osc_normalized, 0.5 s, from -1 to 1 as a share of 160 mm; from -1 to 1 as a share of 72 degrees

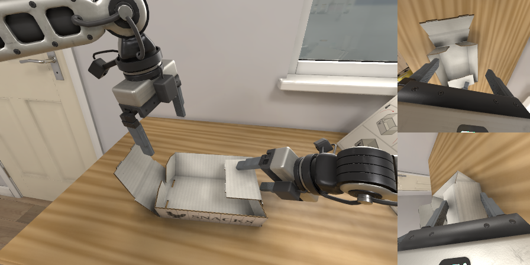R 471 -114 839, 60 53 -60, -5 -72 -69, 75. L 467 84 965, 23 -15 -96, 87 -41 27, 110. Base. Camera 130 3 1142, 88 3 -48, 4 -100 0

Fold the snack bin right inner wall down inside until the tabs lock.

[0.000, 0.000, 0.000, 0.000, 0.000, 0.000, -0.33, -0.023, -0.110, -0.421, 0.078, 0.185, 0.253, -1.00, 0.000, 0.000, 0.000]
